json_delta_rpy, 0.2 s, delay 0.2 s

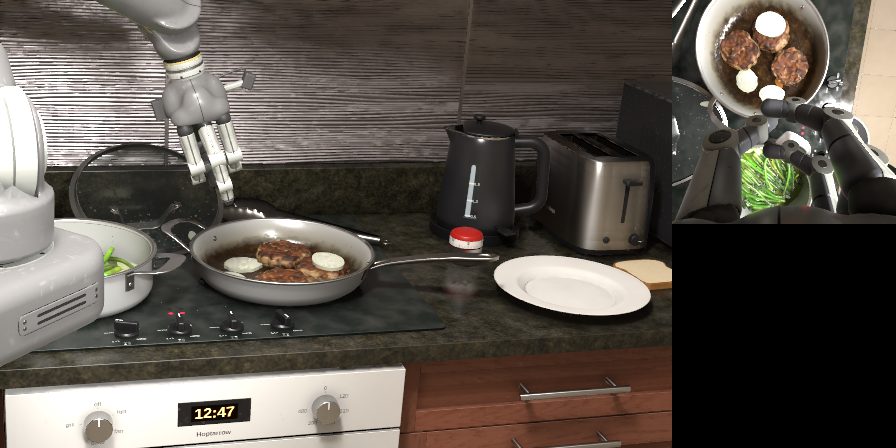R 677 136 1116, 22 -21 -95, -69 -73 0, 62, tips 0 -21 176, 30 -16 152, 0 65 178, -30 -16 152. Camera -691 -821 1624, 83 45 -33, 49 -87 7

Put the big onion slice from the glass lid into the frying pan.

{"done": true}
